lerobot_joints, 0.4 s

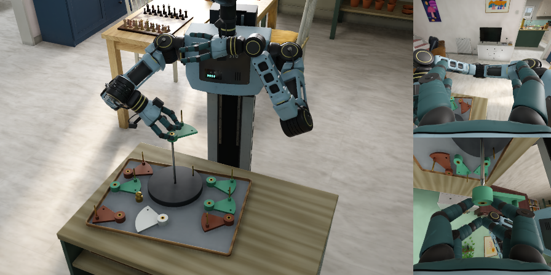R joints 59 34 -32 91 102 -101 -141, 480 -101 1064, -15 70 -70, -98 -21 0, 26, tips 19 -20 129, 19 22 131, -19 5 125, -19 -5 125. L joints 59 14 -30 134 -98 66 -81, 282 -94 1265, -3 -99 -13, -100 3 -2, 112, tips 19 66 131, 19 -66 131, -19 -66 131, -19 66 131. Torso joints 666. Base. Camera 1602 237 1889, -79 -16 -59, -20 98 -1
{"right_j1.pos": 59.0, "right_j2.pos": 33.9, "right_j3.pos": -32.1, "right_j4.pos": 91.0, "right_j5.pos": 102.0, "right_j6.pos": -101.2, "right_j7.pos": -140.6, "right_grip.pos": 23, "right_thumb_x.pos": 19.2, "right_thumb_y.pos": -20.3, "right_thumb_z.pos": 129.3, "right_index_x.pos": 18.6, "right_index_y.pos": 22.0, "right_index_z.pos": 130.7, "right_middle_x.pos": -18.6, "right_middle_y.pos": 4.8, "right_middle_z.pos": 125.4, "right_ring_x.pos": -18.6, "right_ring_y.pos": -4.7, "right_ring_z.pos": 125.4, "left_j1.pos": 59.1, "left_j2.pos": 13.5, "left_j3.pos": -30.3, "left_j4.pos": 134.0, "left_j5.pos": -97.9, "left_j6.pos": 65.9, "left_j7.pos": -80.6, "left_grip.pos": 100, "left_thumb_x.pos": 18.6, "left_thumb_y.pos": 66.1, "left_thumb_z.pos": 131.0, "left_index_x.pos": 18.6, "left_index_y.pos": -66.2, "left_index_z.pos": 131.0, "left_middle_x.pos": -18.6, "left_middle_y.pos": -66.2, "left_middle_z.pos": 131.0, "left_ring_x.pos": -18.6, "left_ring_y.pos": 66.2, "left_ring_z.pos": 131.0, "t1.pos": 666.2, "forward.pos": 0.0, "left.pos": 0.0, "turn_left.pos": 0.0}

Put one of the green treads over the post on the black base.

{"right_j1.pos": 56.6, "right_j2.pos": 33.9, "right_j3.pos": -31.9, "right_j4.pos": 90.4, "right_j5.pos": 102.2, "right_j6.pos": -100.6, "right_j7.pos": -144.1, "right_grip.pos": 10, "right_thumb_x.pos": 18.7, "right_thumb_y.pos": 9.8, "right_thumb_z.pos": 114.1, "right_index_x.pos": 19.6, "right_index_y.pos": -25.9, "right_index_z.pos": 96.7, "right_middle_x.pos": -18.6, "right_middle_y.pos": -22.9, "right_middle_z.pos": 103.6, "right_ring_x.pos": -18.6, "right_ring_y.pos": 23.0, "right_ring_z.pos": 103.5, "left_j1.pos": 59.1, "left_j2.pos": 13.5, "left_j3.pos": -30.2, "left_j4.pos": 134.0, "left_j5.pos": -97.9, "left_j6.pos": 65.9, "left_j7.pos": -80.6, "left_grip.pos": 100, "left_thumb_x.pos": 18.6, "left_thumb_y.pos": 66.1, "left_thumb_z.pos": 131.0, "left_index_x.pos": 18.6, "left_index_y.pos": -66.2, "left_index_z.pos": 131.0, "left_middle_x.pos": -18.6, "left_middle_y.pos": -66.2, "left_middle_z.pos": 131.0, "left_ring_x.pos": -18.6, "left_ring_y.pos": 66.2, "left_ring_z.pos": 131.0, "t1.pos": 666.3, "forward.pos": 0.0, "left.pos": 0.0, "turn_left.pos": 0.0}
